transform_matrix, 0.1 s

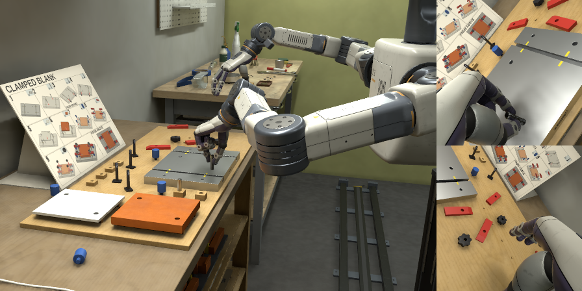R 481 -476 177, 0 0 -100, 94 34 0, 96, tips 15 -12 123, 21 106 124, 4 106 125, -13 107 122, -28 104 102. L 534 -84 65, 3 -3 -100, -81 59 -5, 0, tips 15 -37 124, 16 -58 125, 7 -45 63, -10 -42 56, -22 -42 51. Base. Camera 493 1222 494, 2 -96 -29, -100 -3 3
right matrix: -0.342 0.940 0.003 0.481 0.940 0.342 -0.002 -0.476 -0.003 0.002 -1.000 0.177; gripper: 0.096; thumb: 0.015 -0.012 0.123; index: 0.021 0.106 0.124; middle: 0.004 0.106 0.125; ring: -0.013 0.107 0.122; little: -0.028 0.104 0.102
left matrix: -0.588 -0.808 0.034 0.534 -0.809 0.587 -0.031 -0.084 0.005 -0.046 -0.999 0.065; gripper: 0.000; thumb: 0.015 -0.037 0.124; index: 0.016 -0.058 0.125; middle: 0.007 -0.045 0.063; ring: -0.010 -0.042 0.056; little: -0.022 -0.042 0.051
base: 0.000 0.000 0.000

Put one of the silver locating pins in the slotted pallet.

right matrix: -0.343 0.939 0.004 0.481 0.939 0.343 -0.003 -0.476 -0.004 0.003 -1.000 0.177
left matrix: -0.588 -0.808 0.035 0.534 -0.809 0.587 -0.031 -0.084 0.005 -0.046 -0.999 0.063; thumb: 0.016 -0.043 0.122; index: 0.017 -0.052 0.123; little: -0.021 -0.042 0.051
